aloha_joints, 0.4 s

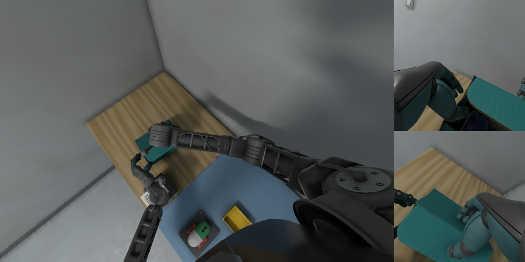R joints 26 12 -51 97 8 -86 48, 488 2 158, -17 -1 -99, 98 7 -17, 58, tips 15 11 124, 21 83 126, 4 83 125, -12 84 121. L joints -5 23 -47 95 -72 -52 159, 480 111 101, 76 -42 -49, -58 -77 -24, 29, tips 15 -24 124, 21 -69 125, 4 -68 125, -13 -69 122. Torso joints 517. Base. Camera 207 -30 855, 31 -19 -93, -53 -85 0
[-0.083, 0.404, -0.821, 1.650, -1.250, -0.916, 2.771, 0.31, 0.015, -0.024, 0.124, 0.021, -0.069, 0.125, 0.004, -0.068, 0.125, -0.013, -0.069, 0.122, 0.460, 0.202, -0.894, 1.689, 0.134, -1.494, 0.831, 0.60, 0.015, 0.011, 0.124, 0.021, 0.083, 0.126, 0.004, 0.083, 0.125, -0.012, 0.084, 0.121, 0.517, 0.000, 0.000, 0.000]

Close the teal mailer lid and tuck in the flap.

[-0.129, 0.432, -0.819, 1.714, -1.256, -0.936, 2.759, 0.73, 0.015, -0.004, 0.124, 0.021, -0.089, 0.125, 0.004, -0.089, 0.125, -0.013, -0.089, 0.122, 0.460, 0.203, -0.895, 1.688, 0.133, -1.492, 0.831, 0.61, 0.015, 0.010, 0.124, 0.021, 0.084, 0.126, 0.004, 0.083, 0.125, -0.012, 0.083, 0.121, 0.517, 0.000, 0.000, 0.000]
